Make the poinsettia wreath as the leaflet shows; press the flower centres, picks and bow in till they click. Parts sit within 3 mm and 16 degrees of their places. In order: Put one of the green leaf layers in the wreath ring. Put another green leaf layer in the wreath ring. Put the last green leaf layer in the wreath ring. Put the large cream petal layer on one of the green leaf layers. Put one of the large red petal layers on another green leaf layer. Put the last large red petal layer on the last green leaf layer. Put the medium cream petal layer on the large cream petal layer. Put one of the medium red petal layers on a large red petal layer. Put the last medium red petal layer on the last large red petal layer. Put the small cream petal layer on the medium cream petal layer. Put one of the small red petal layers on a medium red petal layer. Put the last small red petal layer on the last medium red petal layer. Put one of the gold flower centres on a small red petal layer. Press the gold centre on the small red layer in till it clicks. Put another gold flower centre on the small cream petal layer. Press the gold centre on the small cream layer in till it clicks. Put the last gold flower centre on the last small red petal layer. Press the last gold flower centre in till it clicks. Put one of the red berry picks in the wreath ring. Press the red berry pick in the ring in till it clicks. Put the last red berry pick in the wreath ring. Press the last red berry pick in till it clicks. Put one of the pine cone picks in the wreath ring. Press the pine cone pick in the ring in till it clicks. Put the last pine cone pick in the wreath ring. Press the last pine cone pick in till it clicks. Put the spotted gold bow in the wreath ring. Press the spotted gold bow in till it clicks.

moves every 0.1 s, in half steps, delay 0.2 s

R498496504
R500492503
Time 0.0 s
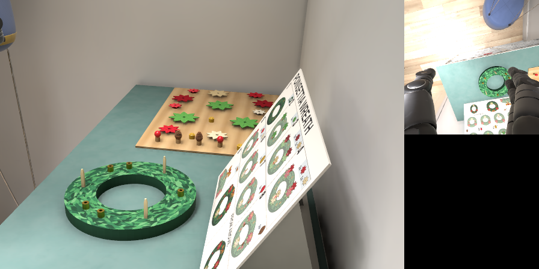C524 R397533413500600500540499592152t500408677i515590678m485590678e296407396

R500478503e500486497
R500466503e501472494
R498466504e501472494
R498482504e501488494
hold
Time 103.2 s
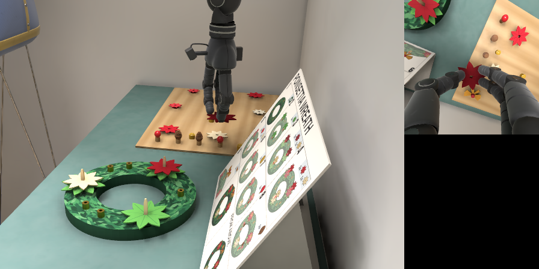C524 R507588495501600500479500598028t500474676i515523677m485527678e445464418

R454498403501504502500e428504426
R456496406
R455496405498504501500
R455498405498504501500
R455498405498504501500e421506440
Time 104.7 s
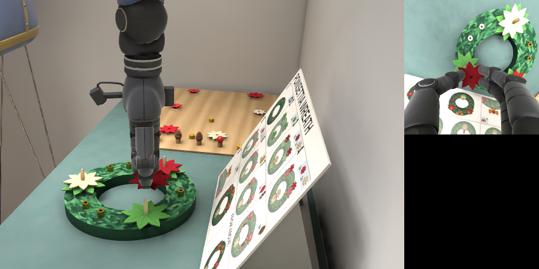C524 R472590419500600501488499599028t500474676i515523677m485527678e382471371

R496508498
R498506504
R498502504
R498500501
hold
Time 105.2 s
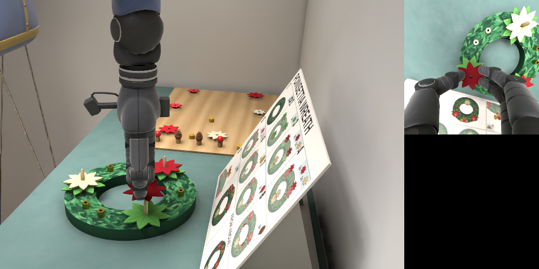C524 R471593416500600500488500599028t500474676i515523677m485527678e379473370

hold
hold
hold
R498496504
R499496506
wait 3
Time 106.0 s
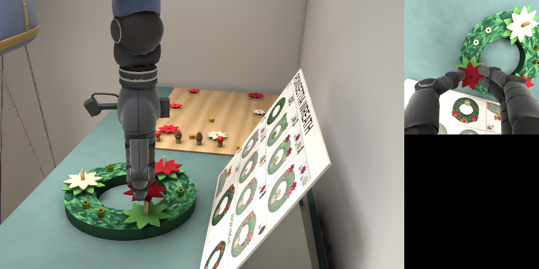C524 R471593417500600500488500599028t500474676i515523677m485527678e380473370

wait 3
R498498501500502500500
R499502498499504498500
R499504496499504498500
R499504498
R498506501
R498506504
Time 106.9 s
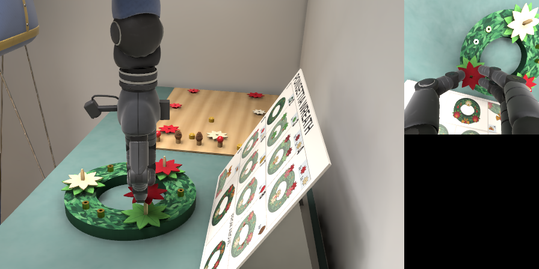C524 R471594416500600500491500600028t500474676i515523677m485527678e379473370

R498506504
R498506501
R498506501
R498506504
R498506504
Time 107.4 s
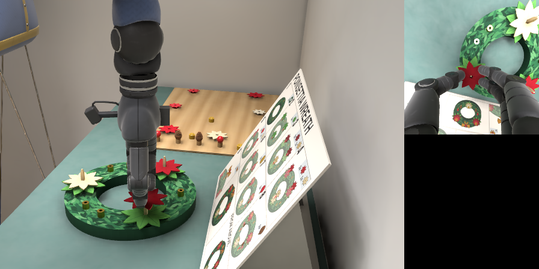C524 R471597416500600500491500600028t500474676i515523677m485527678e380474370

R498506501
R498506501
R498506504
R498506504
R498508501
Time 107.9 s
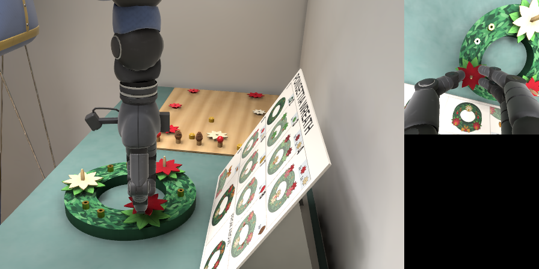C524 R471599416500600500491500600028t500474676i515523677m485527678e381475370

R498508501
R498506501
R498504501
R497504502
R498502504
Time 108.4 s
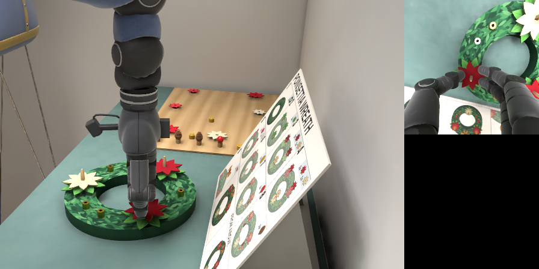C524 R471602416500600500491500600028t500474676i515523677m485527678e381476370

hold
R498496501
hold
hold
hold
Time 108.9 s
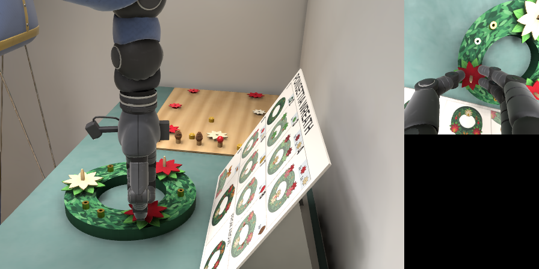C524 R471603416500600500491500600028t500474676i515523677m485527678e381476370

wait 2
Rt500506498i500498499m500494498
Rt500500499i500503500m500499499
Rt500493501i500508501m500505500
Rt500491501i500510501m500507500
Rt500491501m500507500
Rt500496500m500504500
Rm500501500
hold
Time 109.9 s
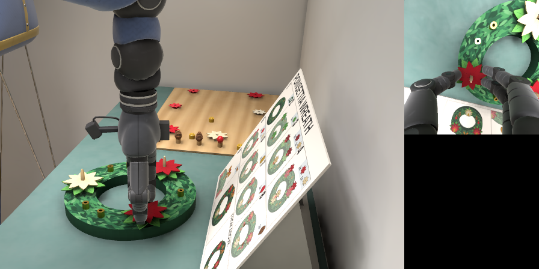C524 R471603416500600500491500600045t500465677i515532678m485533678e381476370

R500496503
hold
R500488503
R497476502
R499464506500502500500
R500460510
R506462525500504500500
R513468547498508501500
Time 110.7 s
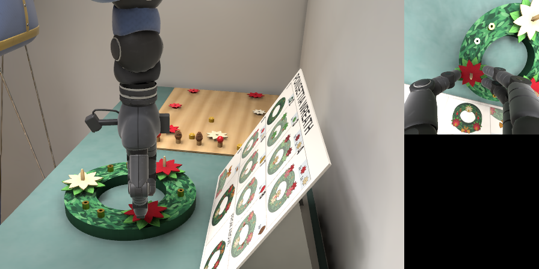C524 R471599416501600500491500600046t500465677i515533678m485534678e380475370

R521476568498512501500e556482524
R529484587500514500500e568484530
R532488597500514500500e572490533
R531492603501514502500e579492540
R533494602501516502500e579492542
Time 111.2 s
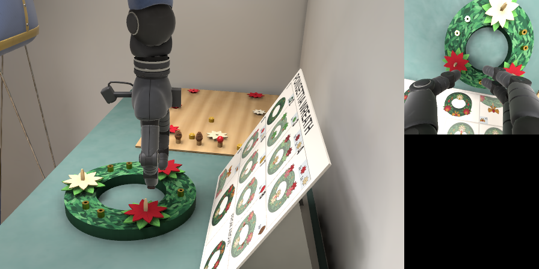C524 R476592430500600499500501600046t500465677i515533678m485534678e391471374

R533494606502516499500e581498548
R532496605502516499500e577498551
R533496602502516499500e578502555
R534496603502516499500e576500559
R534498603500514500500
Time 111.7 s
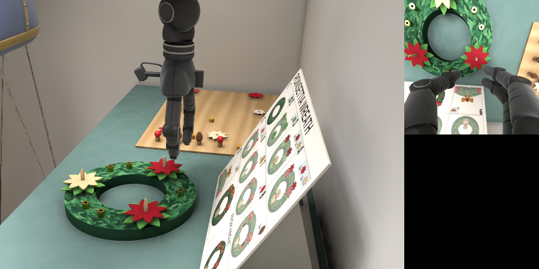C524 R486591458500600500515501599046t500465677i515533678m485534678e414468387

R532498605500514500500
R532496605502516499500
R533498602502516499500e565508564
R534500603502516499500e565506572
R533504602500516497500e562512574
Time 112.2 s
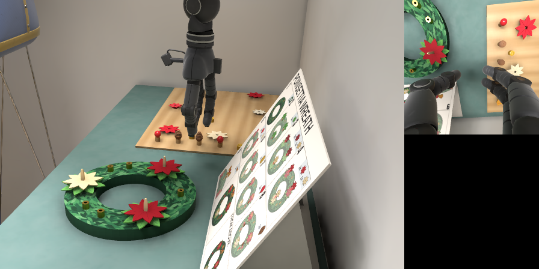C524 R496591486499600499530501595046t500465677i515533678m485534678e435469405

R531512603500514500500e561518579
R528516593500514500500e552522571
R522526573500512497500e539530556
R514530551500508497500e526528538
R506530530502506499500e516528523
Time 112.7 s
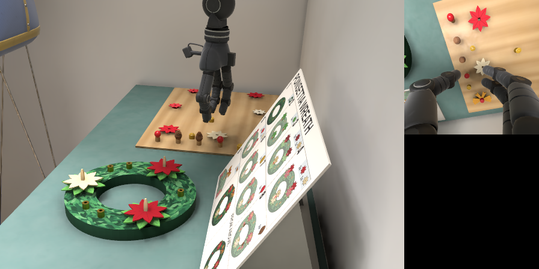C524 R505594513499600499544501590046t500465677i515533678m485534678e453471427

R501526512502504499500e507520510
R500518503e502514503
R498508501e501514502
R498502504
R498502504
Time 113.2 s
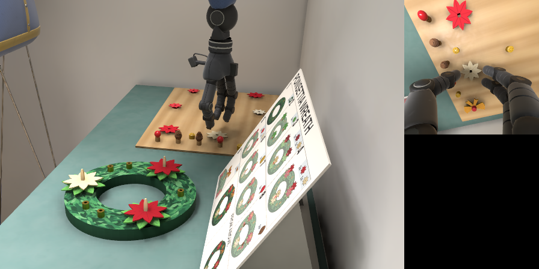C524 R508602520500600500548500588046t500465677i515533678m485534678e458476434

hold
hold
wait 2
R498498501
R497498500
hold
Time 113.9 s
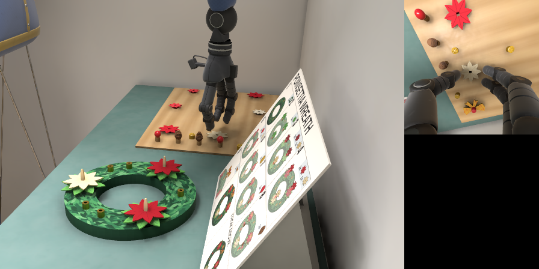C524 R508603521500600500548500588046t500465677i515533678m485534678e458477433

hold
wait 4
R497512502
R496526501
R496530501
R498524501
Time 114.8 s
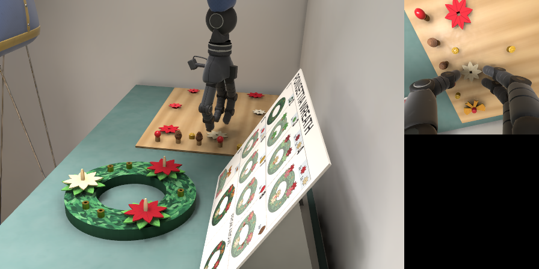C524 R508604520500600500548500588046t500465677i515533678m485534678e458478433

R498512501
R498504501
hold
hold
R498498504
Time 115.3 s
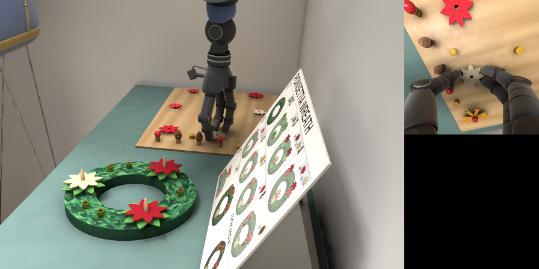C524 R508610520500600500548500588046t500465677i515533678m485534678e458482433

hold
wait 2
Rt500508500i500491500m500492500
Rt500512500i500488500m500488500
Rt500512500i500488500m500488500
Rt500508500i500489500
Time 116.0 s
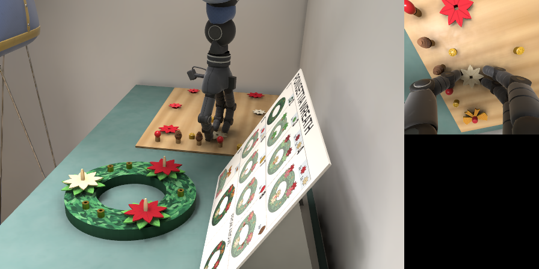C524 R508610520500600500548500588043t500467677i515532678m485532678e458482433

Rt500502499i500499499m500498499
Rt500503498i500498498m500498498
Ri500500498
Rt500506499i500495499m500495499
hold
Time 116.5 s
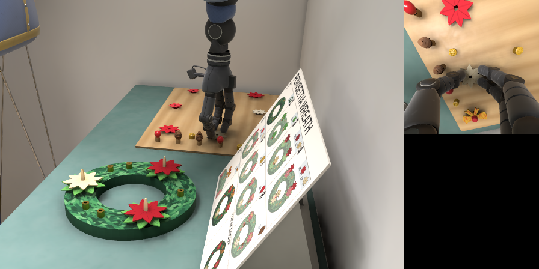C524 R508610520500600500548500588025t500476676i515523678m485524678e458482434

hold
hold
R498498501t500505498i500497499m500496499
R498492501t500506498i500496499
R498478501i500497499
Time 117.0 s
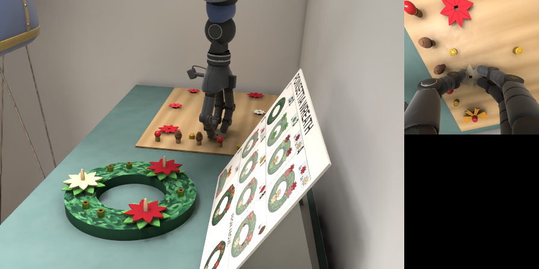C524 R508609520500600500548500588020t500478676i515520677m485522677e458482434

R494460499500498500500m500495499
R489444491e490464490
R480434482500496500500
R466436465500494500500t500506498e473442468
R453444450498494501500i500496499m500494498e464430459
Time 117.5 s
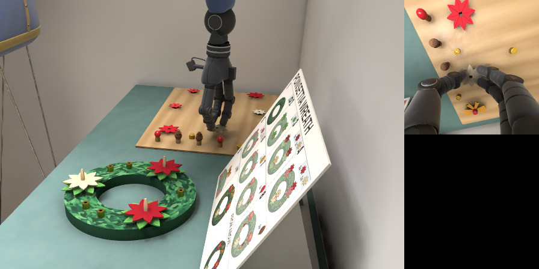C524 R507602519500600500547500588020t500479676i515519677m485522678e457477431

R442456438498494501500e452454439
R432470431501494502500e440480422
R427484424501494502500e436492423
R429490423498494501500e434498424
R427494424498494501500e432504428
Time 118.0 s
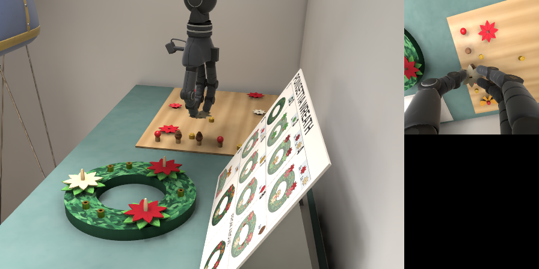C524 R493589505501600500542499591019t500479676i515519677m485522678e444463416

R427496424500494503500e427502427
R427498424500494503500
R427498424498494501500
R426498423498494501500
R427496424498494501500e406512432
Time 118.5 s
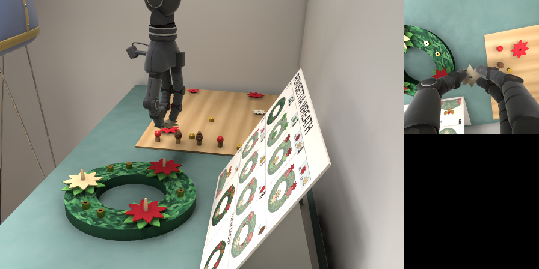C524 R473588483500600500537499593019t500479676i515519677m485522678e424463396

R427498424498494501500e402514437
R427498424498494501500e392518437
R427500424498494501500e387526440
R430500425498494501500e387530447
R438502436498494501500e396528456
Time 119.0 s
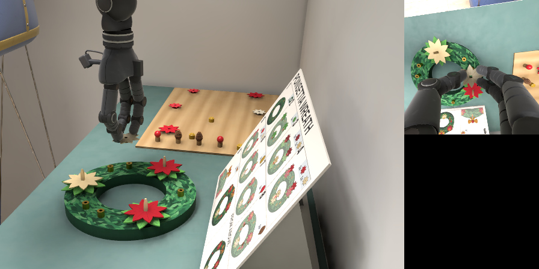C524 R453588461501600500531500595019t500479676i515519677m485522678e396467377

R449506448498494501500e415528469
R463508465
R477510477
R488512489
R496510498
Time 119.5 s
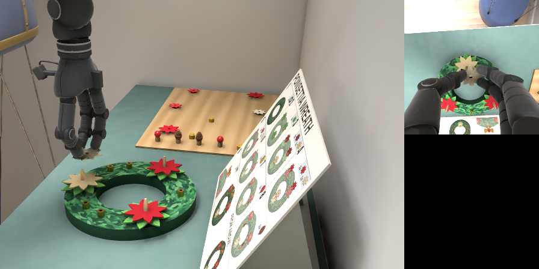C524 R438590445501600500526500597019t500478676i515519677m485522678e371474367

R498506501
R498502504
hold
hold
R498498501
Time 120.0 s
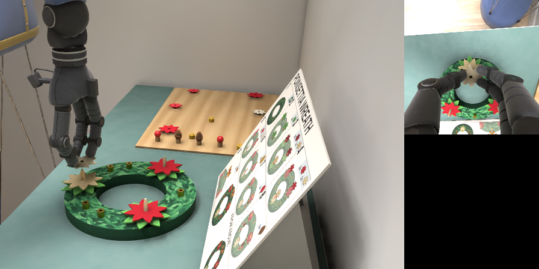C524 R436593443500600500526500597019t500479676i515519677m485522678e369476366

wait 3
R498498501
R500500500500502500500
R500504500
R498506501
R497506502
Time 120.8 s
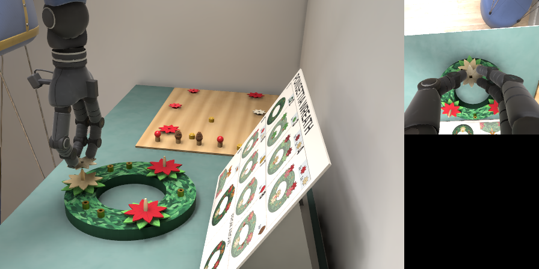C524 R436593443500600500527500596019t500479676i515519677m485522678e369476366

R497506502
R498508501
R498508501
R500508503
R500506503
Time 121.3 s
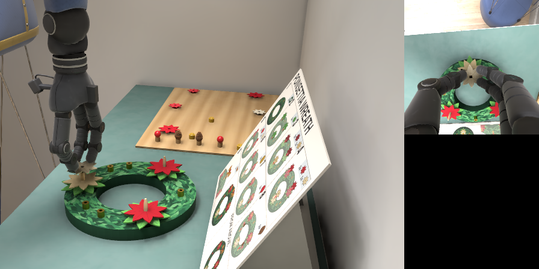C524 R436596443500600500527500596019t500479676i515519677m485522678e370477366

R500506503
R500508503
R498508501
R498508501
R500506503
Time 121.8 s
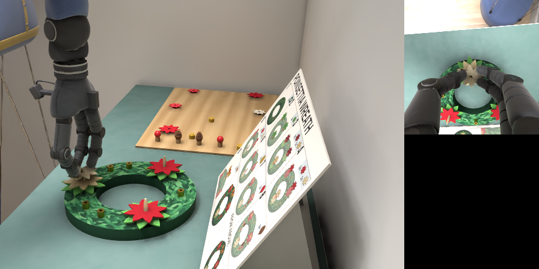C524 R437599443500600500527500596019t500478676i515519677m485522678e370478367

R498504504
hold
R498500501
R498498501
hold
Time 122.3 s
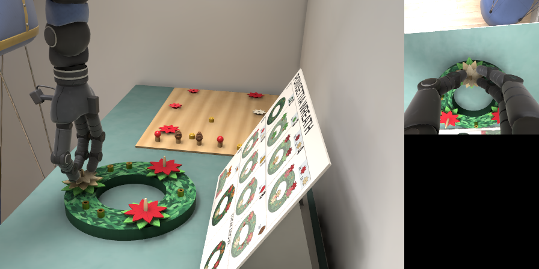C524 R437601443500600500527500596019t500478676i515519677m485522678e371478367

hold
Ri500497499m500495499
Rt500501499i500502500m500499499
Rt500492500i500509500m500507500
Rt500487500i500514500m500511500
Rt500486501i500513501m500512501
Rt500492501m500507501
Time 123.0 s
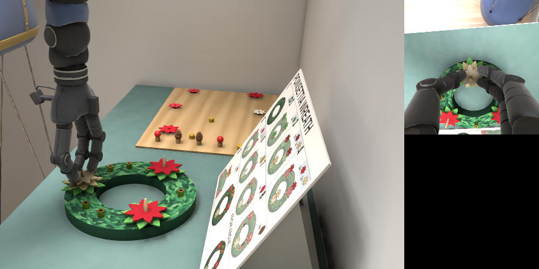C524 R437601442500600500527500596027t500475676i515523677m485525678e371479367

Rt500497500m500502500
Ri500501500
hold
R500496503t500501500
R500492503
R497482502
R498472504
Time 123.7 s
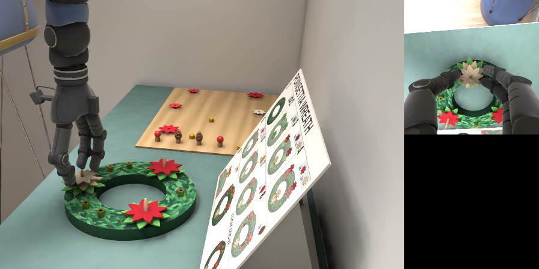C524 R437601443500600500527500596046t500465676i515533678m485533678e371478367

R500466507
R505468514500502500500
R511478529
R519486548
R527490569
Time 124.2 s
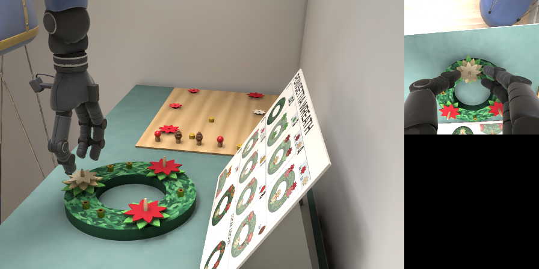C524 R437595444500600500528500596045t500465676i515533678m485533678e370477367

R533492585500502500500e594478536
R538492596e607476547
R539494597e606482553
R539496597501502502500e605488558
R537498598e599492560
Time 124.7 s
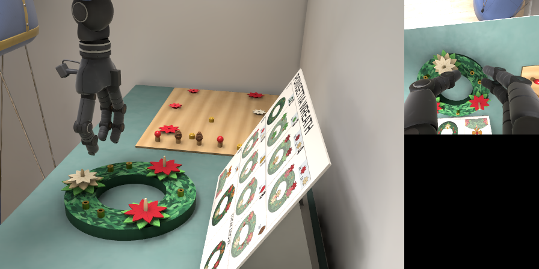C524 R445593462500600499529501596045t500465676i515533678m485533678e395471376

R539496597502502499500e590492566
R539496597e585494565
R539496597502502499500e582498572
R539498597e578502572
R539502597502502499500e574504577
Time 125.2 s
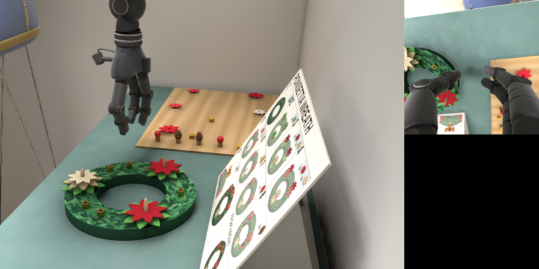C524 R457592489500600499530501595045t500465676i515534678m485533678e425467396

R540500599e569504577
R538506596e563510576
R533514589502502499500e556516573
R529520575
R522524555
